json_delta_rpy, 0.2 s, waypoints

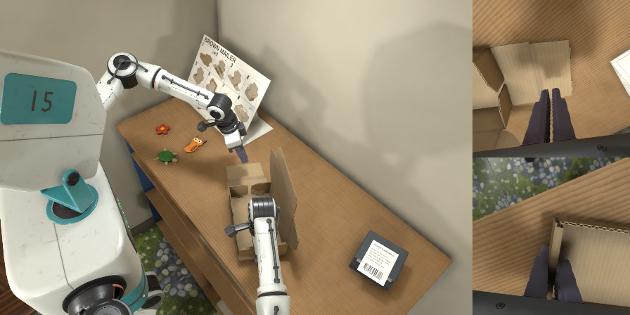R 454 -137 16, 0 0 -100, 36 93 0, 9. L 580 171 91, 28 -11 -95, 35 94 0, 5. Base. Camera 180 -496 979, 32 58 -75, 87 -49 0

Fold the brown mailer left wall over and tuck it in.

{"right": {"position": {"x": 0.0, "y": 0.0, "z": -0.4}, "rotation": {"roll": -0.1, "pitch": 0.2, "yaw": 0.0}, "grip": 0.05}, "left": {"position": {"x": 6.3, "y": 30.1, "z": -17.5}, "rotation": {"roll": 3.5, "pitch": 8.3, "yaw": 0.3}, "grip": 0.03}}
